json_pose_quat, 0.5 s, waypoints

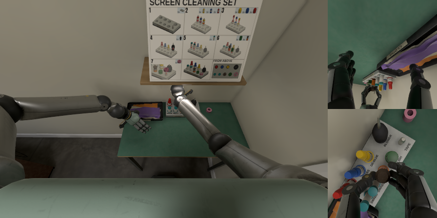R 646 -141 95, 20 -29 -94, -82 -57 0, 27, tips 0 -22 145, 23 22 146, 0 22 147, -23 21 146. L 517 150 93, 23 -39 -89, 85 52 -1, 126, tips 0 75 145, 23 -74 147, 0 -74 147, -23 -74 147. Base. Head 0 54. Camera 129 2 784, 58 0 -81, 0 -100 0
{"right": {"position": [0.646, -0.141, 0.095], "rotation": [0.083, 0.872, -0.456, 0.157], "gripper": 0.027, "thumb": [0.000, -0.022, 0.145], "index": [0.023, 0.022, 0.146], "middle": [0.000, 0.022, 0.147], "ring": [-0.023, 0.021, 0.146]}, "left": {"position": [0.517, 0.150, 0.093], "rotation": [0.203, 0.475, 0.848, -0.118], "gripper": 0.126, "thumb": [0.000, 0.075, 0.145], "index": [0.023, -0.074, 0.147], "middle": [0.000, -0.074, 0.147], "ring": [-0.023, -0.074, 0.147]}, "base": [0.000, 0.000, 0.000], "head": [0.001, 0.948]}

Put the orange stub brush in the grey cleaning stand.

{"right": {"position": [0.645, -0.141, 0.091], "rotation": [0.078, 0.875, -0.456, 0.142], "gripper": 0.023, "thumb": [0.000, -0.020, 0.144], "middle": [0.000, 0.019, 0.146]}, "left": {"position": [0.518, 0.150, 0.093], "middle": [0.000, -0.073, 0.147]}}
